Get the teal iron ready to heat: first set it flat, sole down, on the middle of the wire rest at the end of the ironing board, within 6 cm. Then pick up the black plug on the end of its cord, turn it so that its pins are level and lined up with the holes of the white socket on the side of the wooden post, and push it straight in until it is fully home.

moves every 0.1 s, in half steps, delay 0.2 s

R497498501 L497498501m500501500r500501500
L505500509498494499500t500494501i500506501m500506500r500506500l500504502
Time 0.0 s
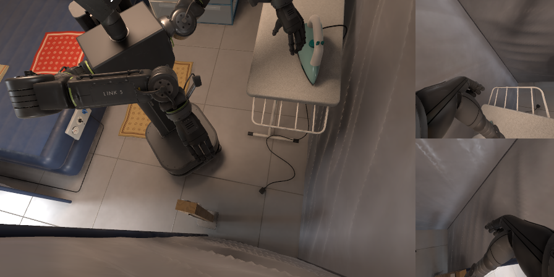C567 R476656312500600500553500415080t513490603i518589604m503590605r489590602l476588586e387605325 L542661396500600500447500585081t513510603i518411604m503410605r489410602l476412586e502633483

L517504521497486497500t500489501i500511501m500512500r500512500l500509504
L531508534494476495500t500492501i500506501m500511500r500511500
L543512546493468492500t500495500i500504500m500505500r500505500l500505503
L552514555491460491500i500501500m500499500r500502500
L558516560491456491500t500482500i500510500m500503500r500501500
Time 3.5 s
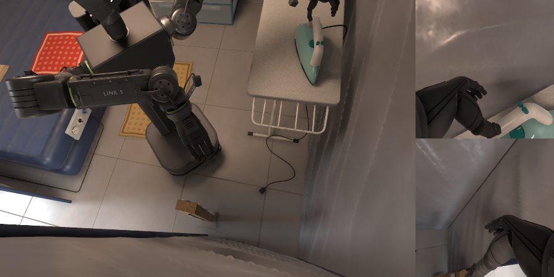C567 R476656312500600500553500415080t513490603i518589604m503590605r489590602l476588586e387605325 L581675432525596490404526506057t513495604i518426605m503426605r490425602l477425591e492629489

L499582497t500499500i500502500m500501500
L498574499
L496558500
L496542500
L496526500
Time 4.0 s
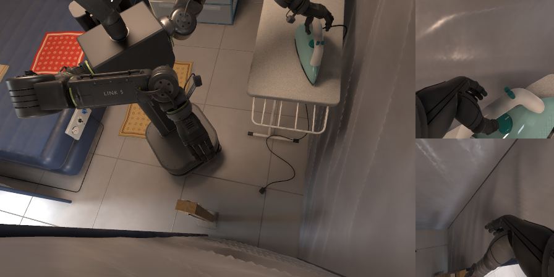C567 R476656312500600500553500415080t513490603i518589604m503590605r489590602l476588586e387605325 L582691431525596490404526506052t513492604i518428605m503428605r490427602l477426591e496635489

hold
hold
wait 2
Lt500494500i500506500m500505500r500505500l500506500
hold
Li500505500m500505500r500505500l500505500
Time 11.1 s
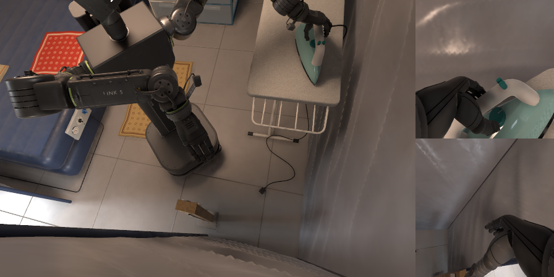C567 R476656312500600500553500415080t513490603i518589604m503590605r489590602l476588586e387605325 L583696431525596490403526505050t513492605i517430605m503429605r489429602l477428591e498637488

Lt500496500i500505500m500505500r500505500l500506500
Lt500496500i500505500m500505500r500505500l500506500
Lt500496500i501500500m500505500r500505500l500501500
Lt500495500i500499500m500503500r500499500
Lt500495500m500500499r500499500
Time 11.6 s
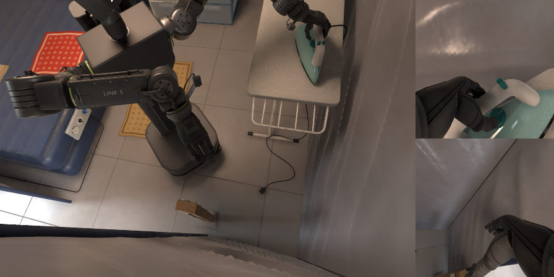C567 R476656312500600500553500415080t513490603i518589604m503590605r489590602l476588586e387605325 L583696431525596490403526505038t513486605i517436605m503436606r489436602l477435591e498637488

Lt500495500m500500499
Lt500495500
Lt500495500m500501500
Lt500495500
Lt500496500
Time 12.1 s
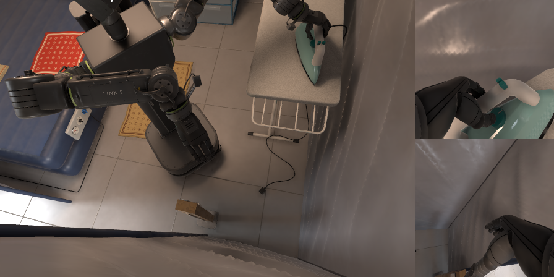C567 R476656312500600500553500415080t513490603i518589604m503590605r489590602l476588586e387605325 L583696431525596490403526505032t513479605i517435605m503436605r489435603l477434591e498637488

Lt500495500m500501500
Lt500496500
Lt500495500
Lt500493498i500504500m500503499r500502499l500502500
Lt502480491i500512498m500507498r500504499l500503500
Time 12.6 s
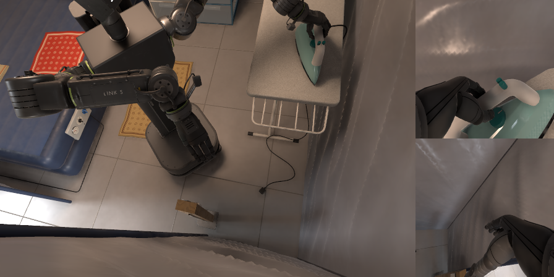C567 R476656312500600500553500415080t513490603i518589604m503590605r489590602l476588586e387605325 L583696431525596490403526505025t513472605i517435605m503436606r489435603l477434591e498637488

Lt504468482i500519495m500511496r500506499l500504500
Lt505466479i500520494m500512496l500505500
Lt505466480r501506499
L496490500i499519495r501506499
L496478500l501505500
L496462500
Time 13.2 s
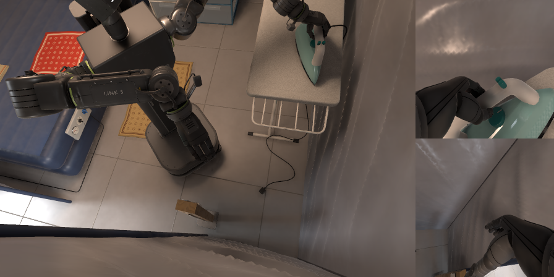C567 R476656312500600500553500415080t513490603i518589604m503590605r489590602l476588586e387605325 L583697431525596490403525505019t513469604i518438605m503439605r489437602l477435591e498637488

L495444502
L493430501
L491424500
L493432501
L493452501
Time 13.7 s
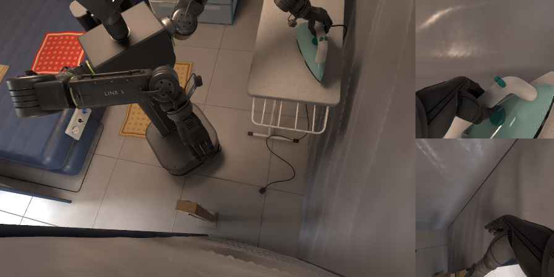C567 R476656312500600500553500415080t513490603i518589604m503590605r489590602l476588586e387605325 L583691431525596490403525505019t514470604i517439605m503439605r490439602l477437591e496634488

L495470502
hold
hold
hold
hold
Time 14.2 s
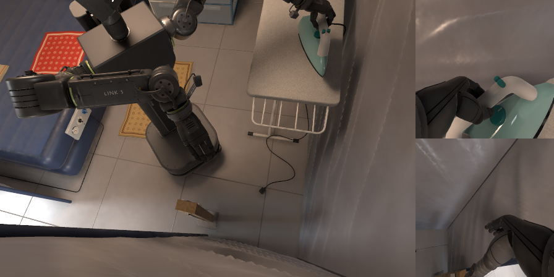C567 R476656312500600500553500415080t513490603i518589604m503590605r489590602l476588586e387605325 L583683431525596490403525505018t514470604i517439605m503439605r490439602l477437591e495632488

Lt503466480m501509498r500505499l501503500
hold
hold
L488486488499508497500
L481484474499518497500
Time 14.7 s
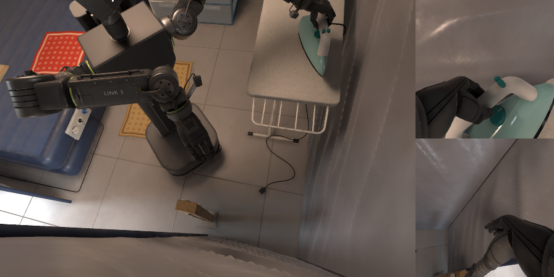C567 R476656312500600500553500415080t513490603i518589604m503590605r489590602l476588586e386605325 L583683431525596490403525505018t514470604i517439605m504440605r489439602l477437591e495632488

L475480458500530496500
L471478447500538496500
L470478440500544496500
L470478436500548496500
L468478435500550496500
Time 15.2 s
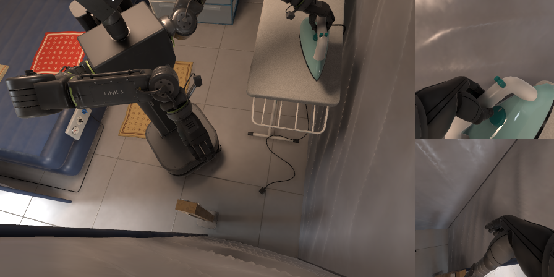C567 R476656312500600500553500415080t513490603i518589604m503590605r489590602l476588586e386605325 L580682424524596486406527522018t514470604i517439605m504440605r489439602l477437591e494631488

L468478435500550496500
L468476435500550496500t502467480
L469476433500550496500
L467476432500550496500
L467478432499552497500
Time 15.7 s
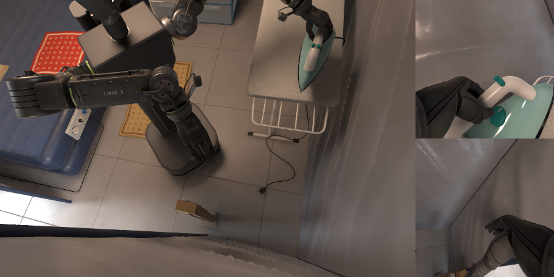C567 R476656312500600500553500415080t513490603i518589604m503590605r489590602l476588586e387605325 L575680412521596479418528550018t515469604i517439605m504440605r489440602l477438591e496631487

L467480432499552497500t500468481r501505499l500502500
L469484433500552496500
L470490431502550496500
L470496431504550495500
L470502431506550496500
